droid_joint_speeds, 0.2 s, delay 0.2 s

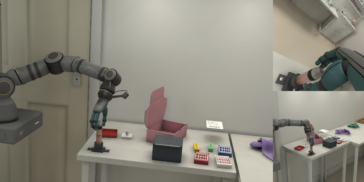R joints -39 64 -69 67 20 82 92, 548 -60 872, 0 0 -100, -29 -96 0, 46, tips 13 9 105, 18 70 106, 4 65 105. Torso joints 459. Camera 1025 -1621 1428, -20 95 -24, 97 22 6

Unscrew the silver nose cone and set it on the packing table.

[0.00, 0.00, 0.00, 0.00, 0.00, 0.00, 0.00, 0.59, 0.000, 0.011, 0.000, 0.000, -0.020, 0.000, 0.000, -0.015, 0.000, 0.000]
